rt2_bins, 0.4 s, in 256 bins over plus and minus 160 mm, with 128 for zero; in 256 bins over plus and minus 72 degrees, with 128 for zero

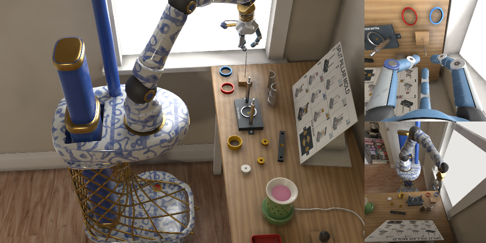R 484 317 213, 10 7 -99, 54 83 11, 27, tips 0 -22 147, 19 11 146, -19 11 146. Base. Camera 179 -1242 1537, 1 66 -75, 100 -4 -2

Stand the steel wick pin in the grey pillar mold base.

0 131 131 83 122 136 128 204 128 128 128 128 128 128 128 128 128 128 128 128
